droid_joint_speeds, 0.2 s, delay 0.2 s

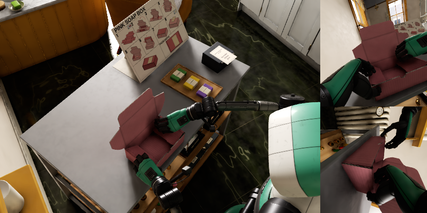R joints 43 44 -44 106 50 -37 -60, 604 -105 802, 78 -3 -63, 6 100 1, 36, tips 15 22 124, 21 74 126, 4 72 126, -13 72 122, -27 75 110. L joints 9 18 -16 125 16 -50 28, 527 80 816, 37 -44 -82, -91 2 -42, 44, tips 15 -17 124, 21 -76 125, 4 -76 125, -12 -80 122, -28 -80 109. Torso joints 179. Base. Camera 173 475 1904, 36 -47 -81, -80 -60 -1

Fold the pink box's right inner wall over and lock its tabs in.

[0.02, 0.00, -0.03, -0.09, 0.15, 0.01, -0.07, 0.75, 0.001, 0.010, -0.001, 0.004, -0.010, 0.000, 0.000, -0.014, 0.000, 0.000, -0.012, 0.000, 0.000, -0.006, 0.000, 0.00, 0.00, 0.00, -0.02, 0.00, 0.02, -0.01, 0.59, 0.000, 0.000, 0.000, 0.000, 0.000, 0.000, 0.000, 0.000, 0.000, -0.006, 0.004, -0.006, 0.000, 0.000, 0.000, 0.000, 0.000, 0.000, 0.00]
